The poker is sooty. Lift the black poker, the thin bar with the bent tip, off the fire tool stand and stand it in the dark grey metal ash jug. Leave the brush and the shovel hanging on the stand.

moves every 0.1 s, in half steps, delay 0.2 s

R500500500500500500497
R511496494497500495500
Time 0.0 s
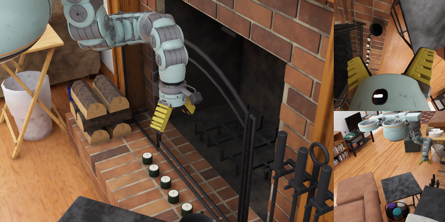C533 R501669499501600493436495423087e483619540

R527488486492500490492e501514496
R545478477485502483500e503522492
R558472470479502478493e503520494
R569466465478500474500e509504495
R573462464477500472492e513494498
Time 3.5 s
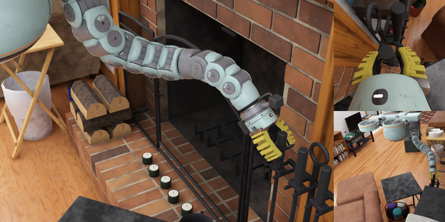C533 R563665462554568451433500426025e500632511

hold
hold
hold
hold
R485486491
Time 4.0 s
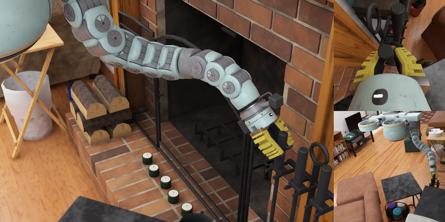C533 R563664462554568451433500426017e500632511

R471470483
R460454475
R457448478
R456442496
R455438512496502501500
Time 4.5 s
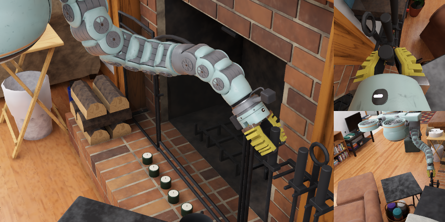C533 R555657459555568452433501426017e498629513

R459436537e489478551
R460436554
R464432567498504500500
R464430569498508502500
R465426571498512502500
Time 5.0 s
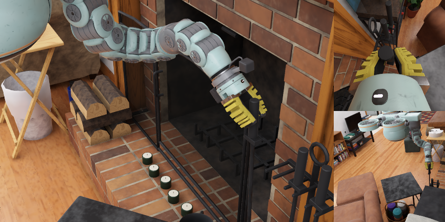C533 R545642467554568451433500426017e495624523

R467422573498516500500
R463432581498518498500e488464581
R460442588498518498500e473460593
R455462596500520500500e459466596
R452472597500520502500e448478590
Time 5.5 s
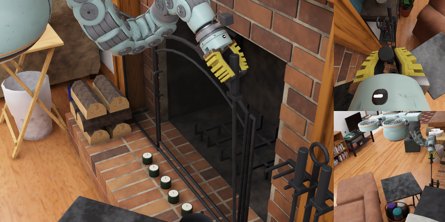C533 R534623490548568444424500436017e491613546

R450486601498520502500e434488584
R448494600498522500500e425490578
R453498595498520500500
R458498586500518500500e436482552
R468498565500514500500e447476537
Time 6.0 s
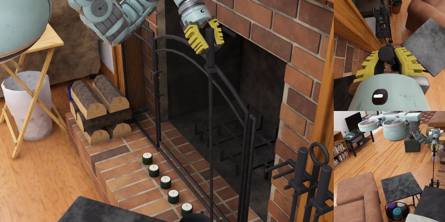C533 R522620516536568437413500450017e476610567

R479498547500510498500e461480524
R488496522e482496511
Re493498505
hold
hold
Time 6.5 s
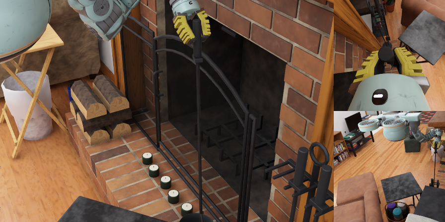C533 R517620526532568434410501457017e468607572

hold
R500512500504500503500
R500528500509500506500
R496552499510500504500
R492568497506500501500e481548480
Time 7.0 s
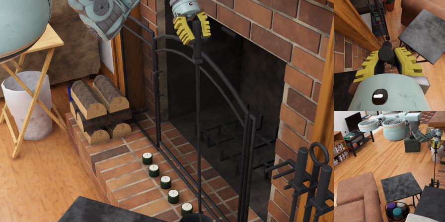C533 R517622526531570435410500457017e468607572

R487588496502500498500e468568474
R483596495
R469598503499500496500
R454594508497500491500
R440588516496498489500
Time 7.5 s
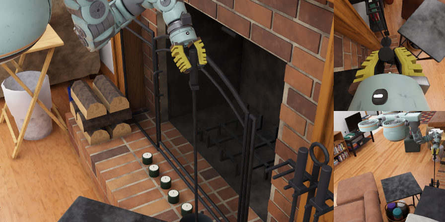C533 R514643525531572438410502457017e461619566

R434580519494498487500
R429576522494500487500
R431576522496500487500
R433576525496500489500
R435576523496502487500
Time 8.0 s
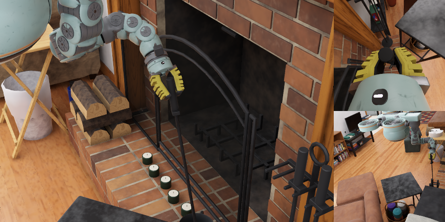C533 R498666529540565435411511456016e438633556

R439578522496502487500
R444578521496500487500
R450578520496500487500
R456576521498500487500
R462574518498500487500
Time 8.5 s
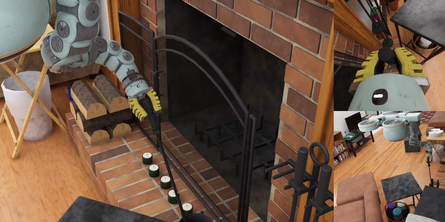C533 R482686535548556432413519454017e426643547

R467570516498500489500
R474556512499500492500
R482538509501502494500
R491518506
hold
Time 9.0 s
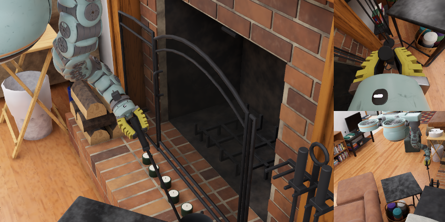C533 R473704539554547430416526453017e429652549

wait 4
R500498502
hold
hold
R500500502
R502504500
R504508499
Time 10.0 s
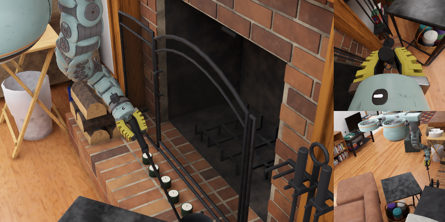C533 R472705539553548430415527454017e430652549

R504510499
R504510501
R504510501
R504510499
R500498500500500500500
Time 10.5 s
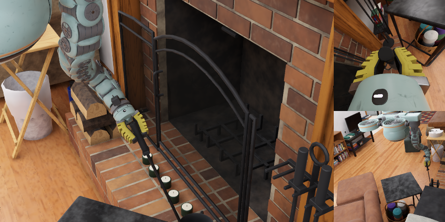C533 R473707539553547430415526454017e432653550

R500498498
hold
hold
hold
hold
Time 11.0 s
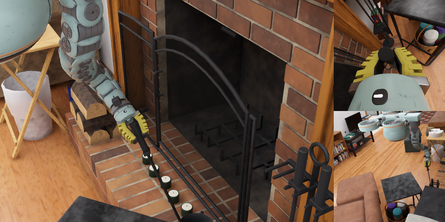C533 R473708539553548430415527454017e432653550

R500500500500500500537
R500500500
hold
hold
R500500500
hold
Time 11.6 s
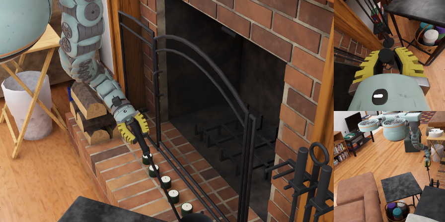C533 R474708539553548430415527454028e432653550

hold
hold
R500500500500500500503
R495488505
R483470513500498500513
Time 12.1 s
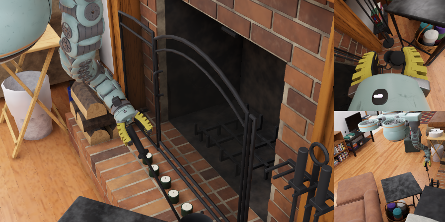C533 R473708539553548430415527454050e432653550

R472448523500498502500
R464428530497498504520
R466410531496494510500
R473400526493488519513
R480398519490484525500
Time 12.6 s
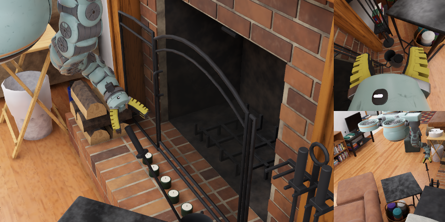C533 R467693545553550432416523452074e422645551

R487400518488484524507e469442501
R487416514488486522500e480460498
R490436512491488517500e486474500
R492462509494492511500e492486501
R497484506
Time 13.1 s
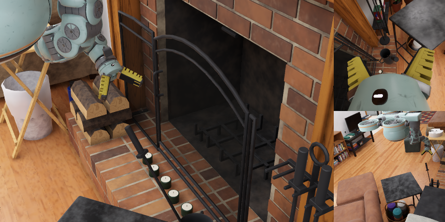C533 R462671549550556434420502441087e414631550

R500496502
hold
hold
hold
hold
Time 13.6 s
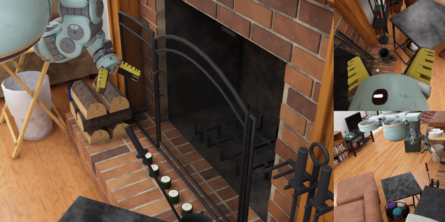C533 R462669549551556434421500439087e413630550

hold
hold
hold
hold
hold
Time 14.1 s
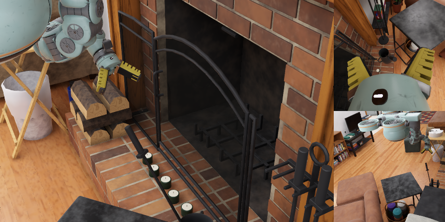C533 R462668549551556434421500439087e413630550

done
